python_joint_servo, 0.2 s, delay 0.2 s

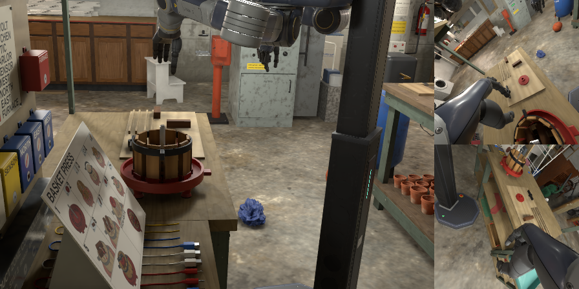R joints 3 98 102 81 -92 -102 -161, 398 -432 250, -5 -22 -97, 20 95 -23, 23, tips 15 20 124, 15 73 125, 7 44 74, -10 41 66, -22 39 60. L joints 98 97 -78 114 119 -66 -31, 369 304 350, -1 0 -100, -70 72 1, 66, tips 15 -31 124, 21 -81 125, 4 -145 110, -15 -129 111, -32 -113 97. Torso joints 730. Base. Camera -486 1431 621, 49 -80 -34, -84 -53 4
right.servo_j([0.048, 1.704, 1.775, 1.416, -1.598, -1.789, -2.801])
right.gripper.move(0.023)
right.move_thumb(0.015, 0.020, 0.124)
right.move_index(0.015, 0.073, 0.125)
right.move_middle(0.007, 0.044, 0.074)
right.move_ring(-0.010, 0.041, 0.066)
right.move_little(-0.022, 0.039, 0.060)
left.servo_j([1.702, 1.688, -1.369, 1.984, 2.080, -1.146, -0.540])
left.gripper.move(0.066)
left.move_thumb(0.015, -0.031, 0.124)
left.move_index(0.021, -0.081, 0.125)
left.move_middle(0.004, -0.145, 0.110)
left.move_ring(-0.015, -0.129, 0.111)
left.move_little(-0.032, -0.113, 0.097)
torso.move(0.730)
base.move(0.000, 0.000, 0.000)

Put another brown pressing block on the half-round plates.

right.servo_j([0.048, 1.704, 1.775, 1.415, -1.599, -1.789, -2.800])
right.move_middle(0.006, 0.044, 0.074)
right.move_little(-0.021, 0.040, 0.059)
left.move_thumb(0.014, -0.032, 0.125)
left.move_index(0.021, -0.080, 0.125)
base.move(0.007, -0.020, 0.139)
